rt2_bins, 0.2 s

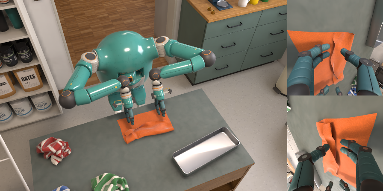R 454 -90 914, 52 0 -85, -85 -1 -52, 27, tips 0 -23 146, 12 22 147, -12 21 147. L 456 95 914, 52 1 -85, 85 0 52, 27, tips 0 23 145, 12 -21 147, -12 -22 146. Base. Camera 1274 -280 2101, -62 20 -76, 32 95 -1

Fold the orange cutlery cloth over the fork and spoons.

0 120 128 129 128 152 128 198 128 128 128 128 128 128 128 128 128 119 126 130 128 153 128 200 128 128 128 128 128 128 128 128 128 128 128 128
